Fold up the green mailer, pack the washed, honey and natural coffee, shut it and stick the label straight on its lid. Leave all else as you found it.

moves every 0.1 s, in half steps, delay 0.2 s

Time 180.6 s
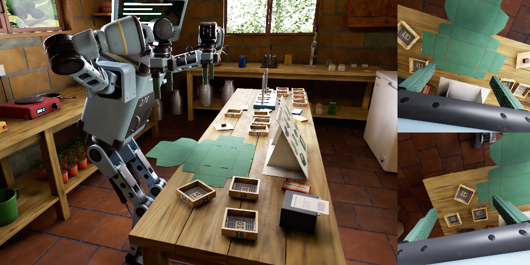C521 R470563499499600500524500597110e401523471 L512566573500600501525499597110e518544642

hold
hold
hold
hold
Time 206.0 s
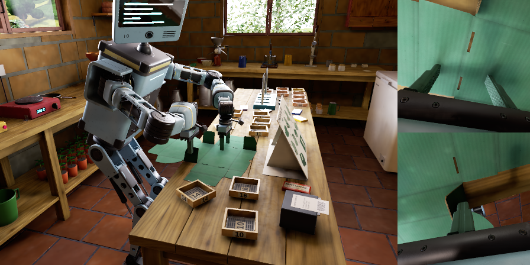C521 R487647556500600500461500408000e462587483 L534661603500600500461500408090e521584676

R545486418
R565498428
R578504436
R584506439
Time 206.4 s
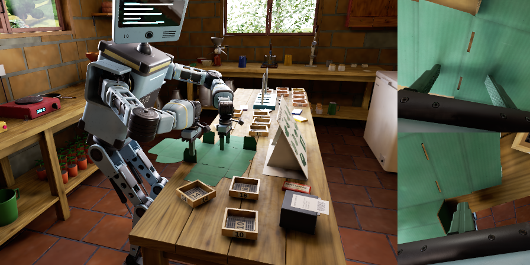C521 R495644539499600500461500408000e453581474 L534661603500600500461500408090e521584676

R585506441e514490506
R583506442e521490512
R581506443e523494515
R583512442
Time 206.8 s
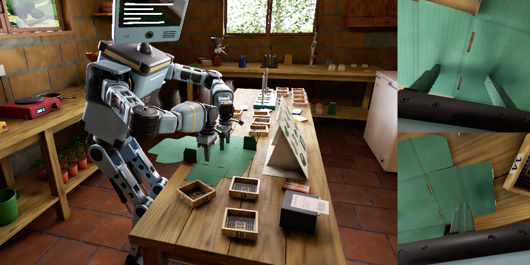C521 R513645526499600500461500408000e455580476 L534661603500600500461500408090e521584676

R578522446
R553546463
R530566479
R512566492
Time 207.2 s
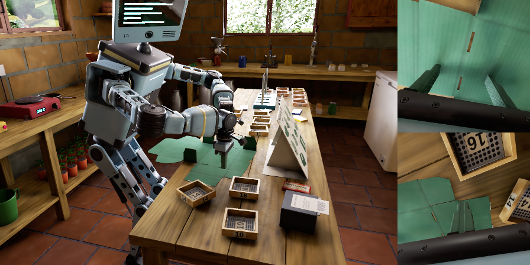C521 R529650515499600501461500408000e461581480 L534661603500600500461500408090e521584676

R504550498
R500536500
R498528501
R500516500
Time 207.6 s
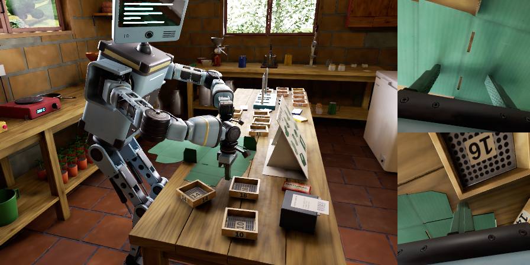C521 R530661514500600500461500408000e462586483 L534661603500600500461500408090e521584676

hold
hold
R511504514500492500500
R521502525500486500500
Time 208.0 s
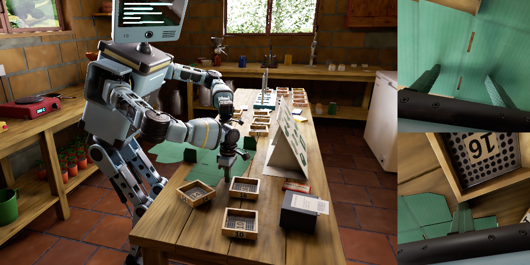C521 R530662514500600500461500408000e462587483 L534661603500600500461500408090e521584676

R522502532
R514502524499496498500
R507496514493498486500
R506490513489498472500
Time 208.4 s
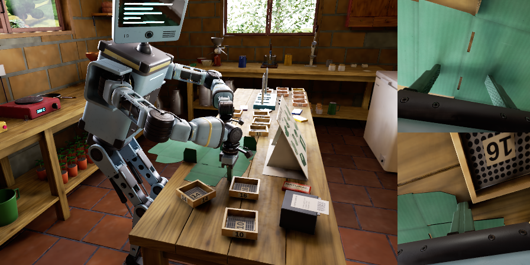C521 R533662518500600499467499406000e466587487 L534661603500600500461500408090e521584676

R503484510488500466500
R503478512489500468500
R503470516496508478500e490486485
R505464520504516489500
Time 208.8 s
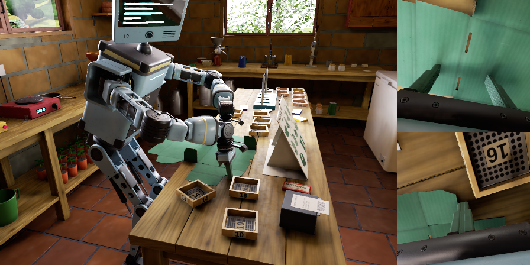C521 R534659520521597489467497406000e461586482 L534661603500600500461500408090e521584676

R509462527505514497500
R512462534
R515466544505500506500
R518474551508498512500
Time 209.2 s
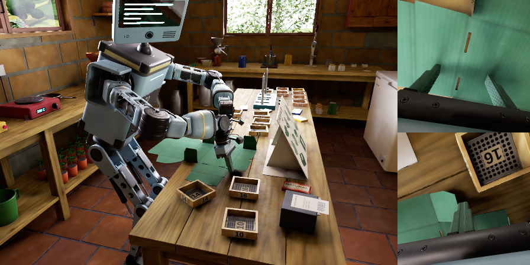C521 R535651523525596488458500409000e463583482 L534661603500600500461500408090e521584676

R524488564510496520500
R529500568511496523500
R529512568511498523500
R526528563510500522500
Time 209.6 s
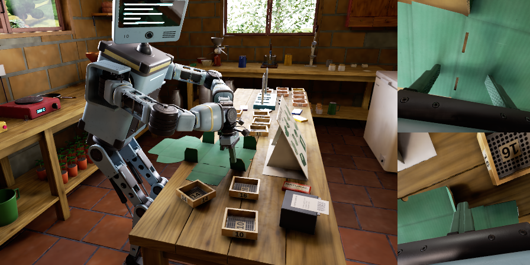C521 R540648535513599494460500408000e472583492 L534661603500600500461500408090e521584676

R522544554508500516500
R519554544505500511500
R513550527
R507534514
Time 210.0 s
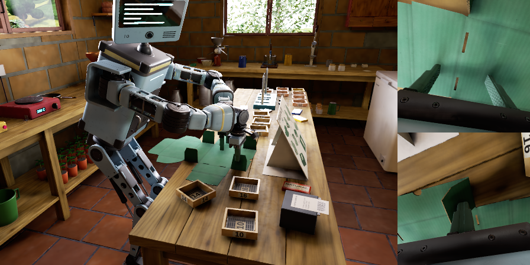C521 R545656547500600500460500408000e481587506 L534661603500600500461500408090e521584676

R503516505
hold
R501506502
R501504502
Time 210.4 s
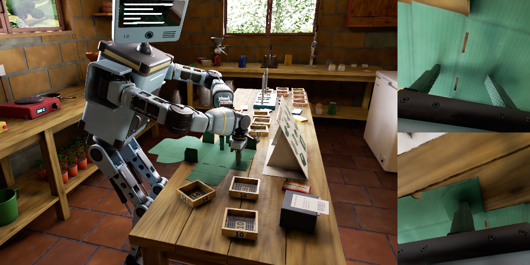C521 R546660549500600500460500408000e481589509 L534661603500600500461500408090e521584676

R499490494
R494472483
R490452465
R486442453
R494442452503500505500
R503452456504500513500
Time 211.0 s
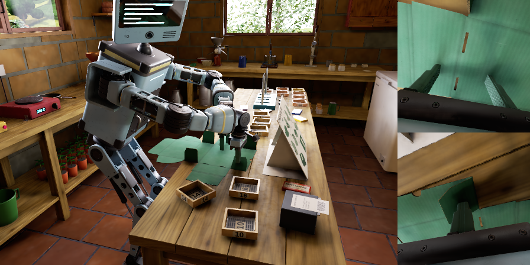C521 R544653544500600500460500408000e479585502 L534661603500600500461500408090e521585676

R514460469508500521500
R518470482510500526500
R516478492510500522500
R512486497508500516540
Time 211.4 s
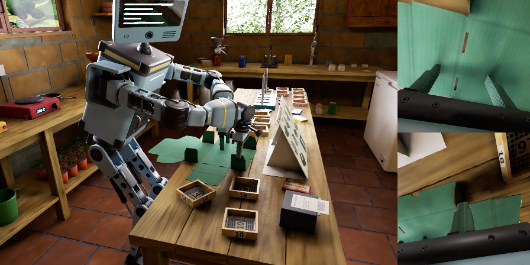C521 R545642536489599505460500408000e481580504 L534661603500600500461500408090e521584676

R505494497504500509540
R503498501501500502540
R502500499498500501534
hold
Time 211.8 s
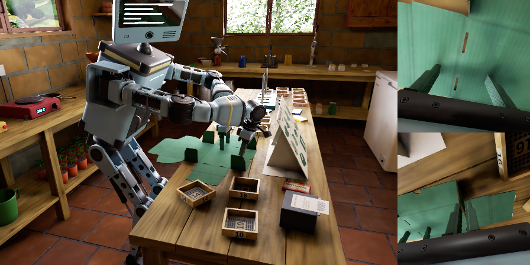C521 R547640535479597510460500408023e484579510 L534661603500600500461500408090e521584676

R502502499500500500500
R500504500
R498512501
R496522502
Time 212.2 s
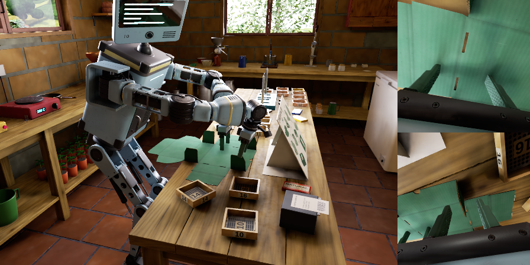C521 R547640535479597509460500408050e484579510 L534661603500600500461500408090e521584676

R493536503
R491546504
R493540503
R496526502
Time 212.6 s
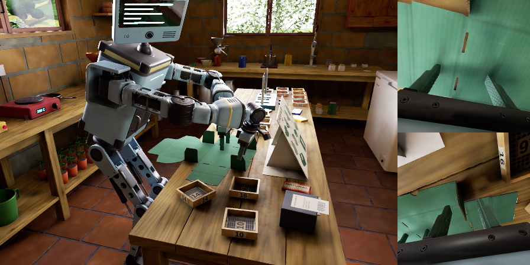C521 R546645536479597509460500408050e484583510 L534661603500600500461500408090e521584676

R498514501
hold
hold
R502500499500500500460
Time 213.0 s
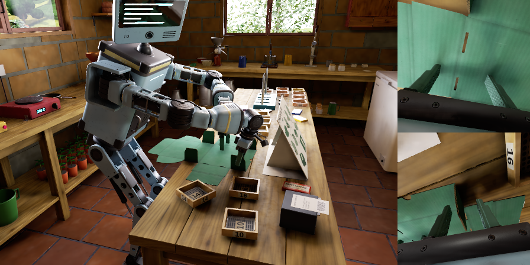C521 R545650536479597509460500408050e483585510 L534661603500600500461500408090e521584676

R502500499500500500460
R500500500500500500460
hold
hold
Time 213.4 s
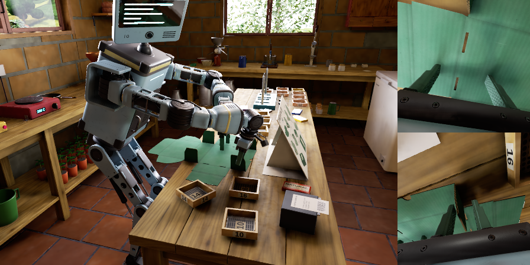C521 R545650536479597509460500408019e483585510 L534661603500600500461500408090e521584676

hold
hold
hold
R499498498495502494500
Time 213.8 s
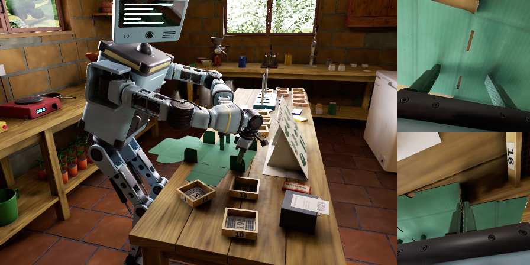C521 R545650536479597509461501408002e483585510 L534661603500600500461500408090e521584676

R497494499491502486500
R494490501489502477500
R490488503487502469500
R488486503485502465500
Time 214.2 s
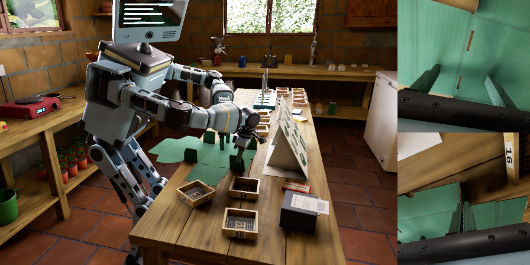C521 R544649537488599505461500408002e480584503 L534661603500600500461500408090e521584676

R487486504483502466500e470484452
R487486504483502464500e474484459
R487488504484502463500e474490466
R485490505485502465500
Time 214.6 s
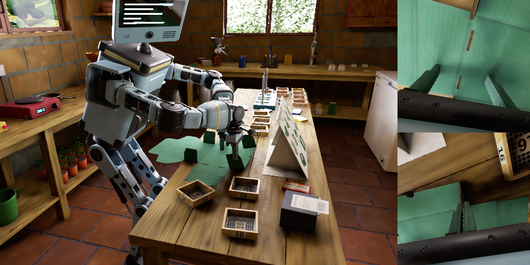C521 R540647538513599494461500408002e474582493 L534661603500600499461500408090e521584676

R485492505485502465500
R486494507485502465500
R484494508485502465500
R484494508484502463500
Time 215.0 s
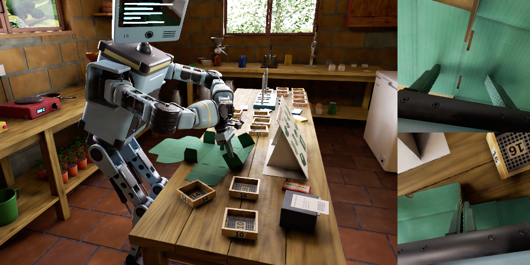C521 R536645540536592484461500408002e469582488 L534661603500600499460500408090e521584676

R482496509487500464500
R482498509488500466500
R482500509488502466500e498520505
R485500510489502468500e502516508
